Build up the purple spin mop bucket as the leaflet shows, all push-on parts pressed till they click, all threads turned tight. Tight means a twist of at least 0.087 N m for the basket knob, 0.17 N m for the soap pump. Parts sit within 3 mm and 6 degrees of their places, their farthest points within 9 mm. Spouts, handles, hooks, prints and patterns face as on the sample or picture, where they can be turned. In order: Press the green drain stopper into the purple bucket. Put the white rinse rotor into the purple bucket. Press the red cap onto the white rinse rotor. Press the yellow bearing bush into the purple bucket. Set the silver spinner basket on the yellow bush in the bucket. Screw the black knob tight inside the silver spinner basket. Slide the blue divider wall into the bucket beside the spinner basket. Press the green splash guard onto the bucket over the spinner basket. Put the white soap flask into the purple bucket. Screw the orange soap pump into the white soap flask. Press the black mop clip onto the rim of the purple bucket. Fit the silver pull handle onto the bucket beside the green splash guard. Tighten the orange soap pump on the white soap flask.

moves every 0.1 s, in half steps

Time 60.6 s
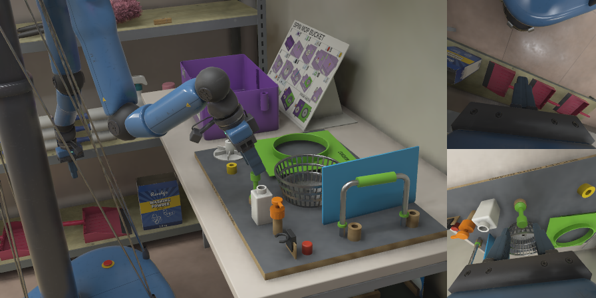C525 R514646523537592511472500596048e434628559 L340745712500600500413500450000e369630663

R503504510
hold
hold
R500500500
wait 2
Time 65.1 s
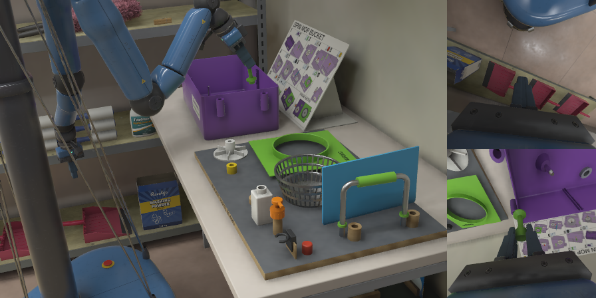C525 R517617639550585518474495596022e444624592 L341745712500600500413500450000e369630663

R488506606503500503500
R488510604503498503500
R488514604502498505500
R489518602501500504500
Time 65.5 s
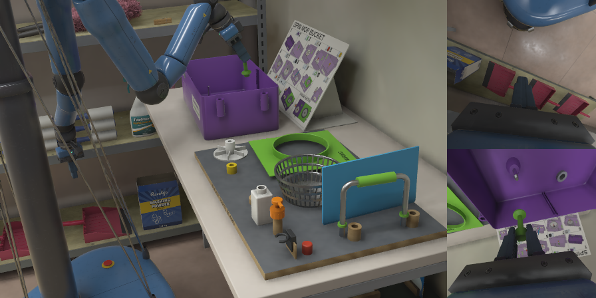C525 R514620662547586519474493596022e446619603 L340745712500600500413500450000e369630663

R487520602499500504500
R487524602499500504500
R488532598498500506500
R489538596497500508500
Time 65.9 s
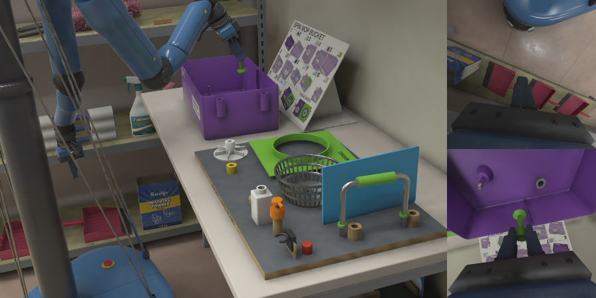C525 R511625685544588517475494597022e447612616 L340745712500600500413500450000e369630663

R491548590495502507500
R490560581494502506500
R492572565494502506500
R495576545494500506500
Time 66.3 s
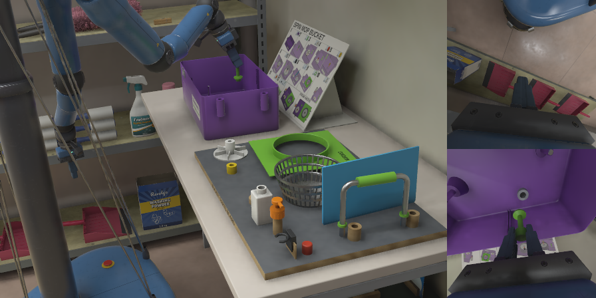C525 R509638703540591512477498597022e449603628 L340745712500600500413500450000e369630663

R498562523494500504500
R499542508
R500520500499500502500
R501506496
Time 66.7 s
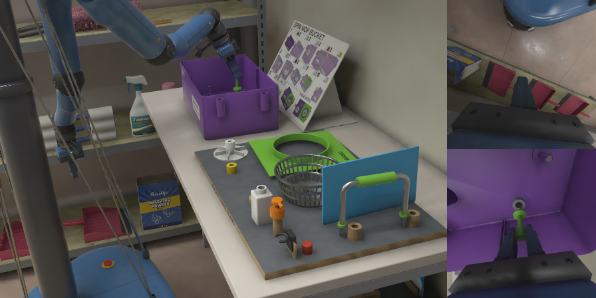C525 R508648707538592509477500597022e449600630 L341745712500600500413500450000e369630663

hold
hold
R500500500
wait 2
R500506500
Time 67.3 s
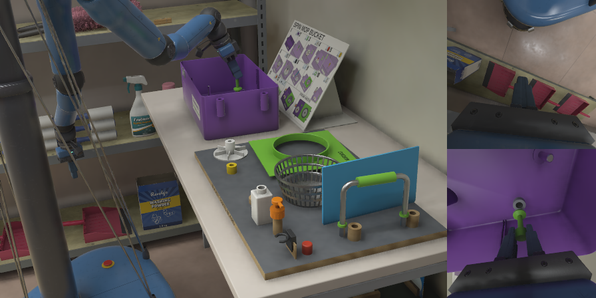C525 R509648706538592509477500597022e449600630 L340745712500600500413500450000e369630664

R500514500
R499526502
R497534501
R497532501
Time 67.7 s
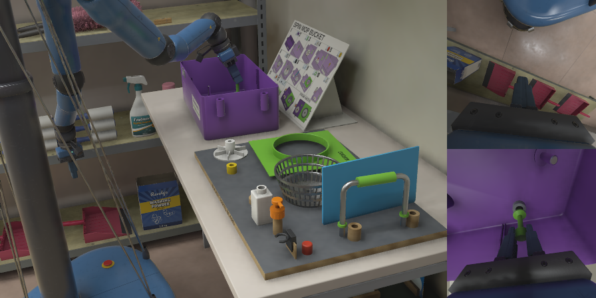C525 R508654707538592509477500597022e449600630 L340745712500600500413500450000e369630664

R500526500
R500522500
R501522498
R501526498
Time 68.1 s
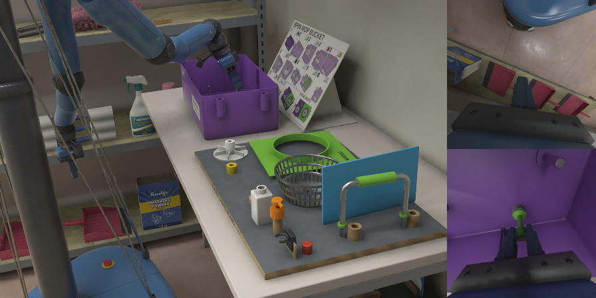C525 R508658707538592509477500597022e449600631 L340745712500600500413500450000e369630664

R503534499 L500500500
R503540499
R504542499
hold
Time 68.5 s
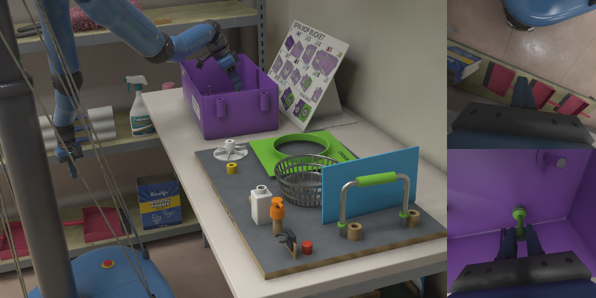C525 R509658707539592510477500597022e450599631 L340745712500600501413501450000e369630664

L503500503
hold
hold
R503530499
R500520500
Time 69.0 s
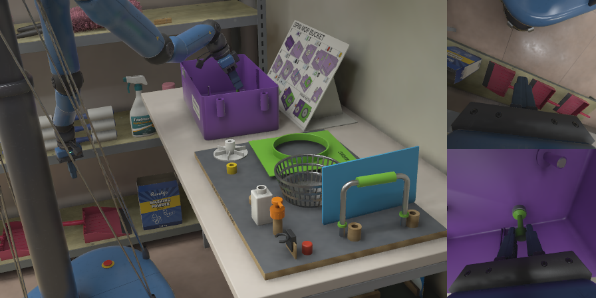C525 R509658707539591510477500597022e450600631 L340745712500600500413500450000e369630663

R498508499
R498498499
R498496499
hold
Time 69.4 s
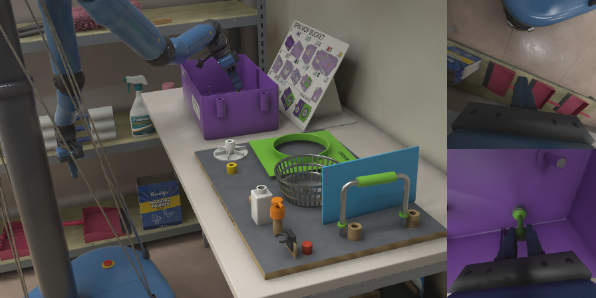C525 R509658707538592509477500597022e449601630 L341745712500600500413500450000e369630663

hold
R498496499499500502513
hold
hold
hold
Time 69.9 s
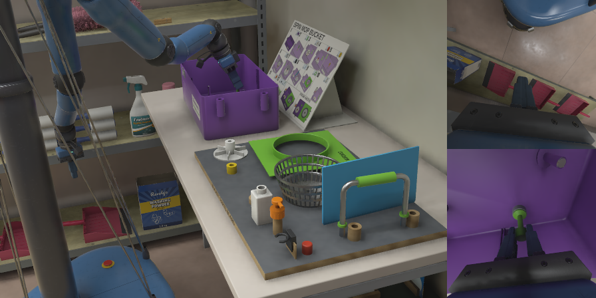C525 R509658707538592509477500597025e449601630 L340745712500600500413500450000e369630663

R498496499
hold
hold
hold
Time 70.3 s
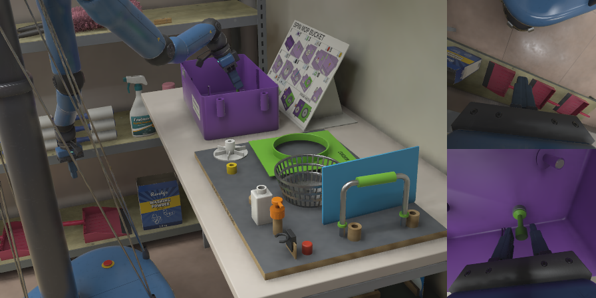C525 R508657707538592509477500597035e449600630 L340745712500600500413500450000e369630663

hold
hold
R500488500
R500474500
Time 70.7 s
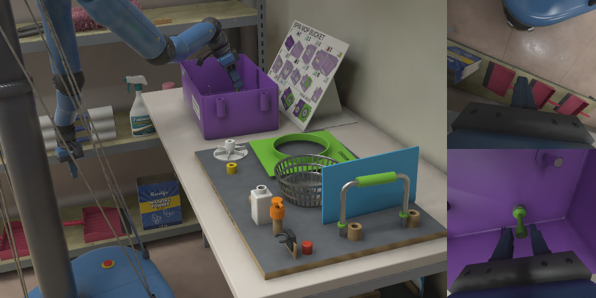C525 R508656707538592509477500597035e449600630 L340745712500600500413500450000e369630663

R500462500
R499456496500500500517
R497462471
R497470442
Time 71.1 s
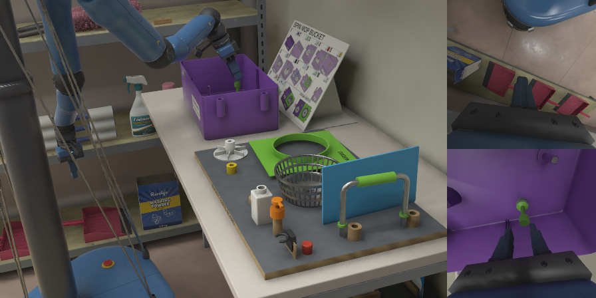C525 R508647702538592509477500597039e449602628 L340745712500600500413500450000e369630663

R498476416
R498480399
R498478393500500500500
R499474396
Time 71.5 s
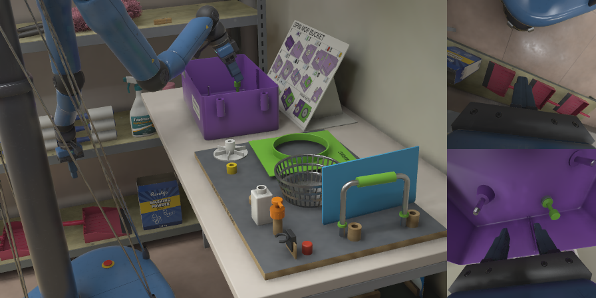C525 R508642681538592510477499597052e445614614 L340745712500600500413500450000e369630663

R500468398502502501500
R502464399504502499500
R504462400504502499500
R504464400504502499500
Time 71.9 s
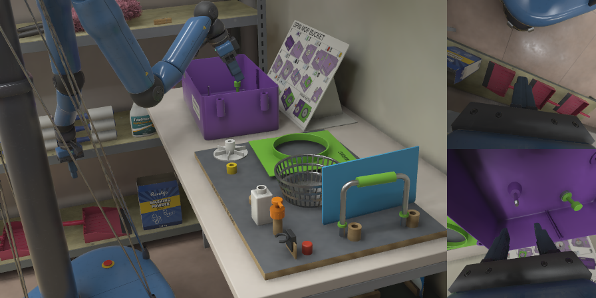C525 R508634659538592513478496597052e442621601 L340745712500600500413500450000e369630663

R503472397503502497500
R500480394503504497500
R496490392
R493500394500502500500
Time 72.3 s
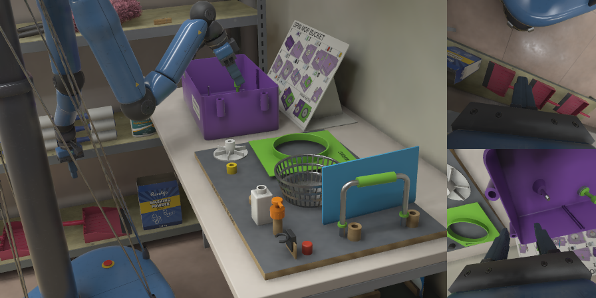C525 R507630636540591515479493598052e437626588 L340745712500600500413500450000e369630663

R490510392497504501500
R487518393
R484528397495504502500
R481536400494504506500
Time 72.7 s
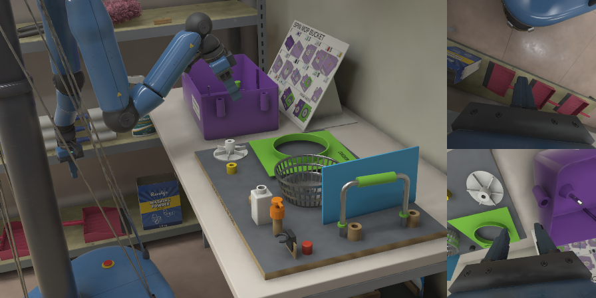C525 R504635612538592512482495598052e427629576 L340745712500600500413500450000e369630663

R481548406493504513500
R482560415492504516500
R483574434491504518500
R485580454491504518500
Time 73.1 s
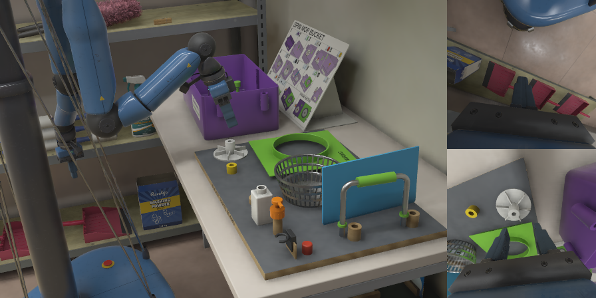C525 R500649596527596506485498599052e418630571 L340745712500600500413500450000e369630663

R490564475492502516500
R495542490496502511500
R499520497498500506500
R498506499499500502500
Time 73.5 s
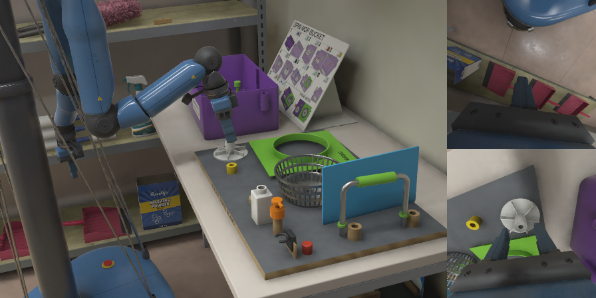C525 R499657593520598503485500599052e416630570 L340745712500600500413500450000e369630663

hold
hold
hold
R500514500
R500528500500500500484
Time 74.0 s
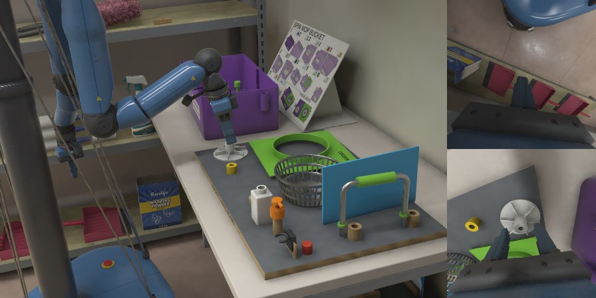C525 R499660593520598503486500599052e416630570 L340745712500600500413500450000e369630663

R501532498
R503528499
R500518500
hold
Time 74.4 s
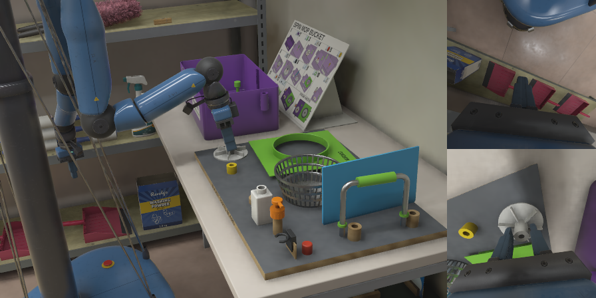C525 R499665593520598503486500599036e414630570 L340745712500600500413500450000e369630663

hold
R500498500500500500464
hold
hold
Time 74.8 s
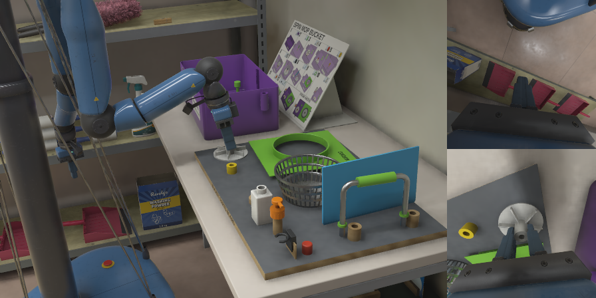C525 R499665593520598503486500599026e414630570 L340745712500600500413500450000e369630663

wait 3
R500492500
R500480500
R501460503501492492500
R504438506504484484500
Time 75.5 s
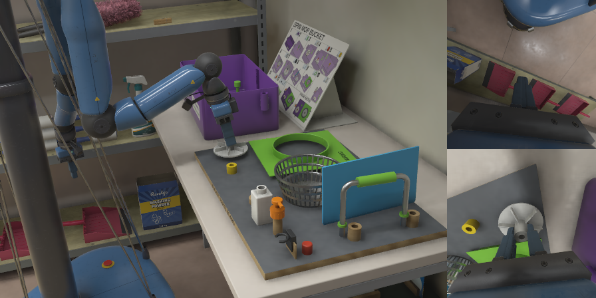C525 R500660593522597504483500599026e414630570 L340745712500600500413500450000e369630663

R505418515503478480500
R505404527504476478500
R503402544504474478500
R503408558505472480500
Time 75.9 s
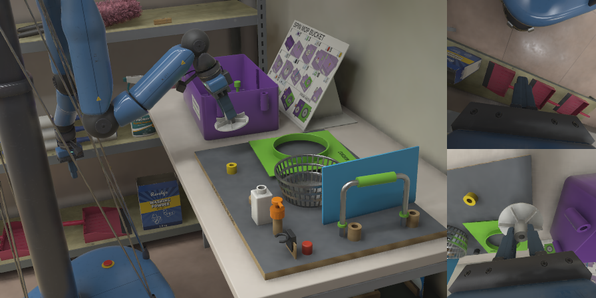C525 R500640599536592512466502594026e416630570 L340745712500600500413500450000e369630663

R500422577506472483500
R497436590507472487500
R494452600505472491500
R490466605506470494500
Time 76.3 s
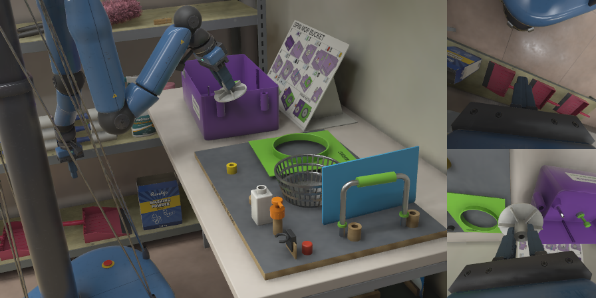C525 R500625618542588524447503585026e426629575 L340745712500600500413500450000e369630663

R487480608506470496500
R486490610503472497500
R486502610503472499500
R486512610502472501500
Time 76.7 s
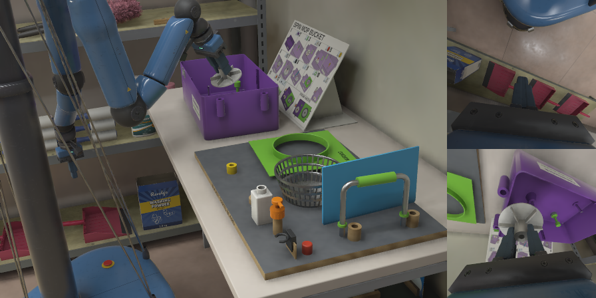C525 R497623643538586534430503571026e432628584 L340745712500600500413500450000e369630663

R489520609497472501500
R491526607495472502500
R490528605495472502500
R488528604492472504500
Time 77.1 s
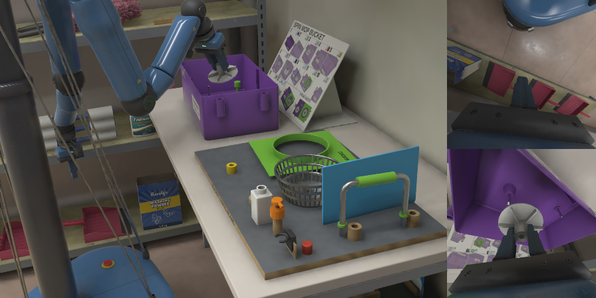C525 R494628667529588539416504554026e437625594 L340745712500600500413500450000e369630663

R484528603490472505500
R483528602490472505500
R479530601487472506500
R475530599487472506500
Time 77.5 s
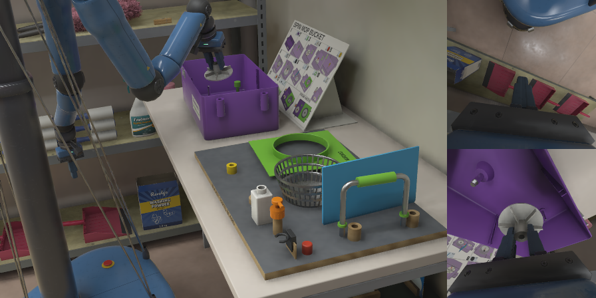C525 R490634689517592536406504534026e442618609 L340745712500600500413500450000e369630663

R469530597485472505500
R469534593483472507500
R470546583483472507500
R473554569485474507500
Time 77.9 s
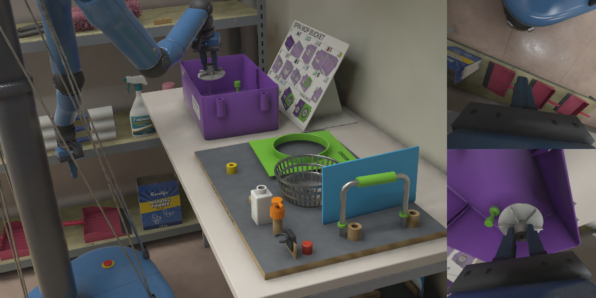C525 R483642710506596526401503513026e446606626 L340745712500600500413500450000e369630663

R483550541487482506500
R493538514492490504500
R499522502497494501500
hold
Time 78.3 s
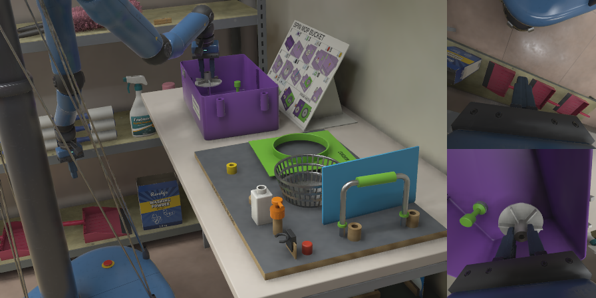C525 R481650716501598520400500503026e447600632 L340745712500600500413500450000e369630663

hold
hold
hold
R501506498500496500500
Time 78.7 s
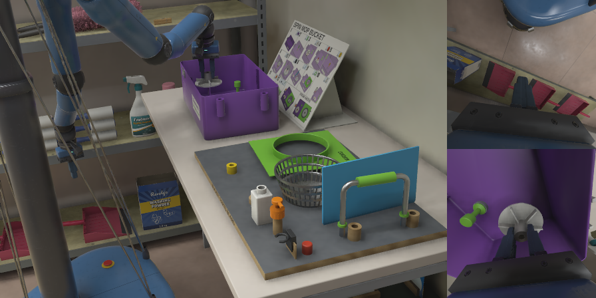C525 R481650716501598520400500503026e447600632 L340745712500600500413500450000e369630663

R501510498500494500500
R501514498500496500500
R500514500
R500514500
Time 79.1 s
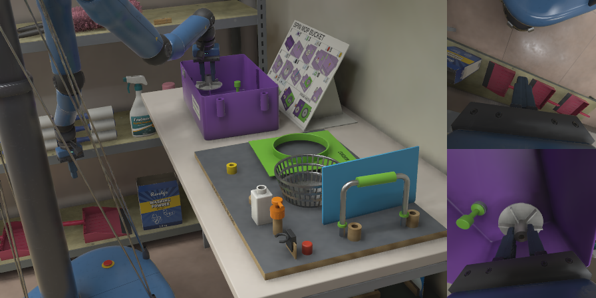C525 R481653716500598520400500499026e447600632 L340745712500600500413500450000e369630663

R500510500
hold
hold
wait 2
R501514498
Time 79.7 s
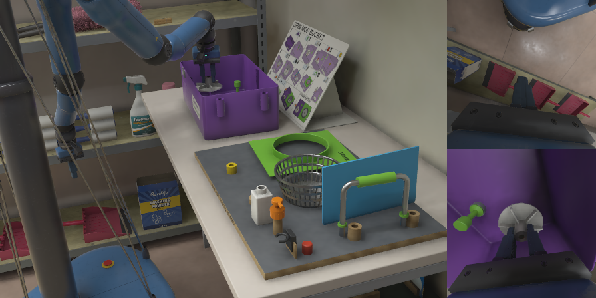C525 R481654716500598520400500499026e447600632 L340745712500600500413500450000e369630663

R501532498
R501548498
R500554500
R500540500
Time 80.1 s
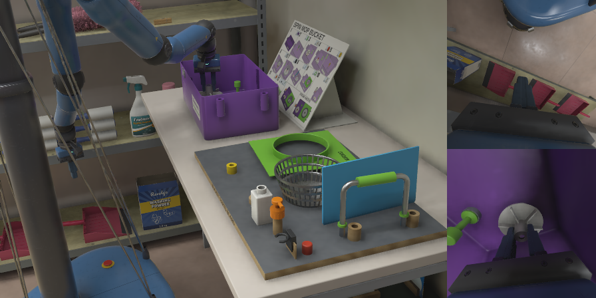C525 R481664716500598520400500499026e447600632 L340745712500600500413500450000e369630663

R500518500
hold
hold
R501502498500500500514
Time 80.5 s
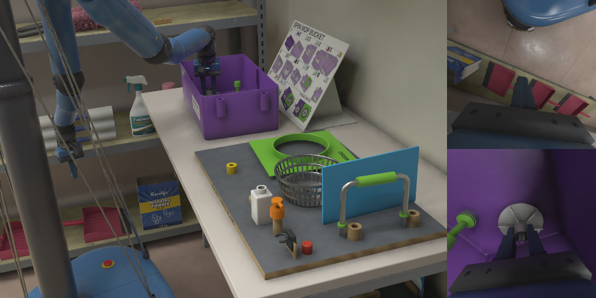C525 R481666716500598520400500499026e447600632 L340745712500600500413500450000e369630663

hold
hold
hold
hold
hold
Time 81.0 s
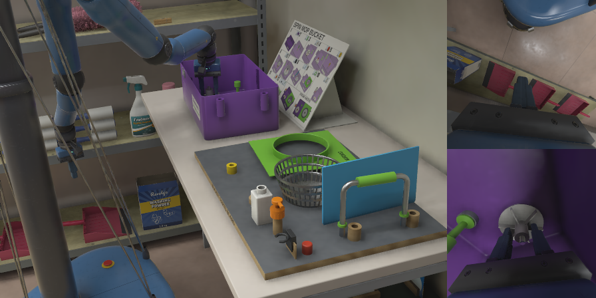C525 R481666716500598520400500499040e447600632 L340745712500600500413500450000e369630663

hold
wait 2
R500488500
R500476500
R498468499
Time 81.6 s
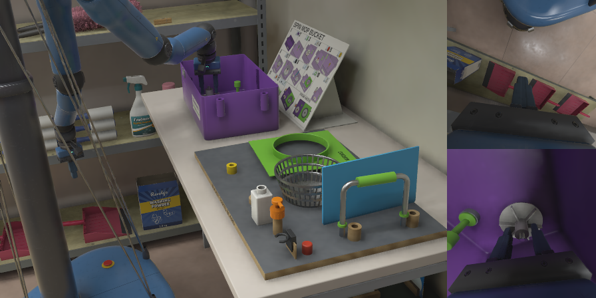C525 R481664716500598520400500499040e447600632 L340745712500600500413500450000e369630663

R499460497500500500504
R503448486
R508438471
R515436446503506499500
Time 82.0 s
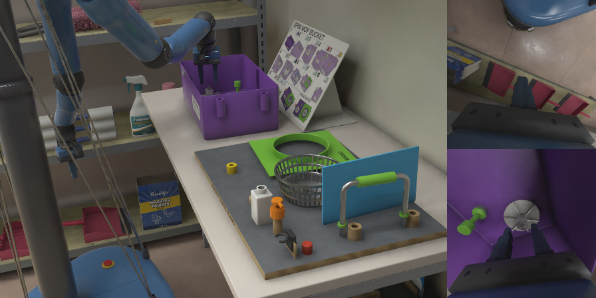C525 R482653713500598520400500500044e447603629 L340745712500600500413500450000e369630663

R521440423507512498500
R526452409510516497500
R528462404512520496500
R529470400510520495500
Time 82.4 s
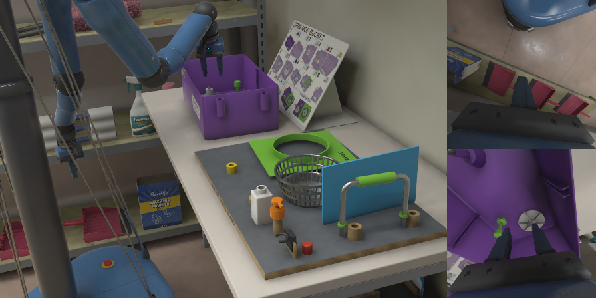C525 R487641694506596527401503512044e445614614 L340745712500600500413500450000e369630663

R530474398508520494500
R532478399508520494500
R533482397508520494500
R533484397506520494500
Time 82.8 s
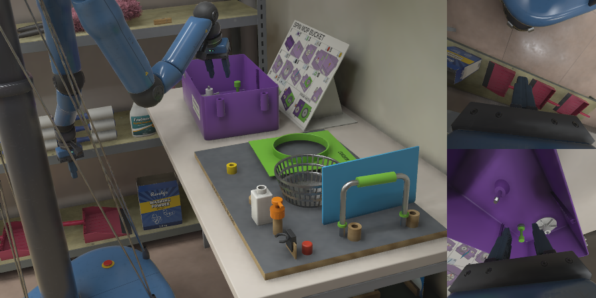C525 R494636671514593533404505527044e442622599 L340745712500600500413500450000e369630663

R533486395504520495500
R535488396504520495500
R535488396504520495500
R536490394502520494500
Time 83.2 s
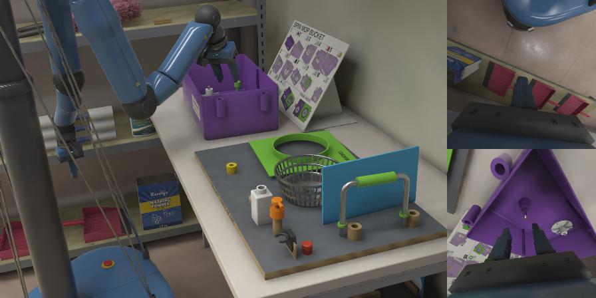C525 R501633648523591534409508541044e438626587 L340745712500600500413500450000e369630663

R538490395500520494500
R538490395498520493500
R538492395498520495500
R538494393496522494500
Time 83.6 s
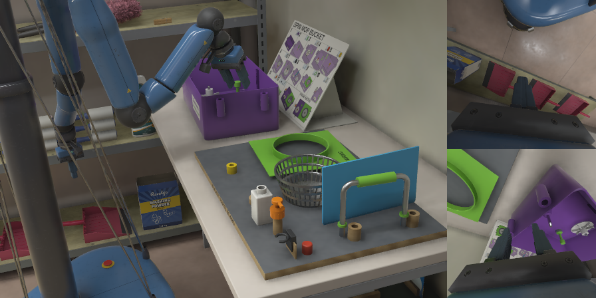C525 R509631625532590530417511554044e435628579 L340745712500600500413500450000e369630663

R540496393496522494500
R538500393495522496500
R537500392494522498500
R537502392494520498500
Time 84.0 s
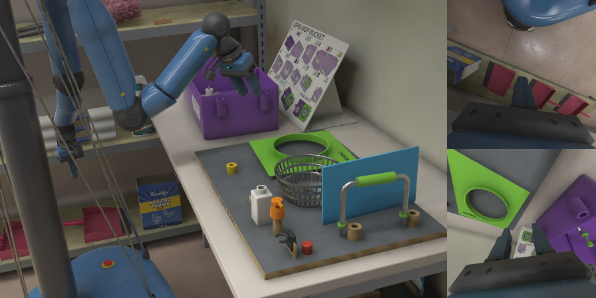C525 R517630601538590521427515567044e435628575 L340745712500600500413500450000e369630663

R537504392494520500500
R535508389494522500500
R533510389494522500500
R531510390493520502500
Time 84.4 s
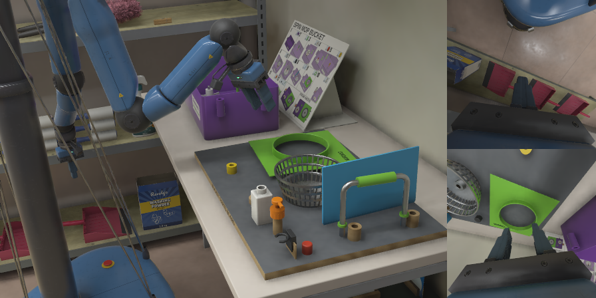C525 R525632577541590512438518577044e438628571 L340745712500600500413500450000e369630663

R528512391492520504500
R526514391494520504500
R527514389496520505500
R525516390496520505500
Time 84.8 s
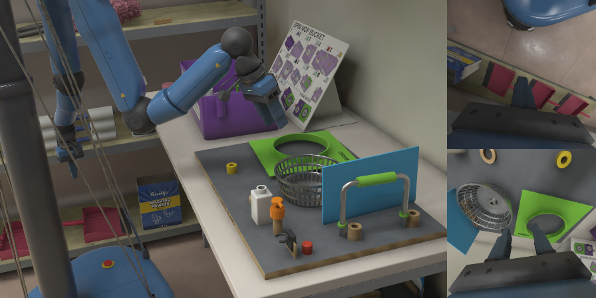C525 R530634553539592503449519584044e443626566 L340745712500600500413500450000e369630663

R523518389498520506500
R520518390500520506500
R518518392499520508500
R516520391499520508500
